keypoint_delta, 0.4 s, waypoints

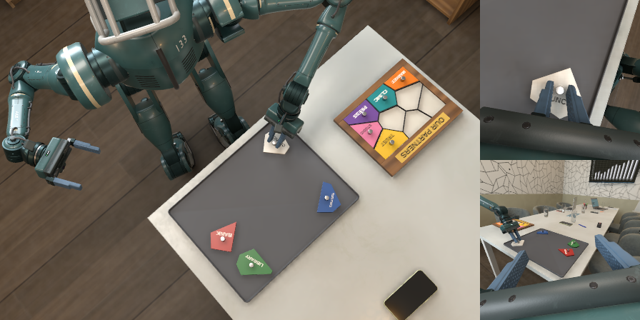R -520 1246 367, 96 7 -27, -24 -28 -93, 110. L -7 1486 513, -31 87 -39, -78 0 63, 22. Base. Camera 2271, -8 95 29, 100 8 0

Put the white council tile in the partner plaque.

R500500500 L500505500503500497496500503 B500500500
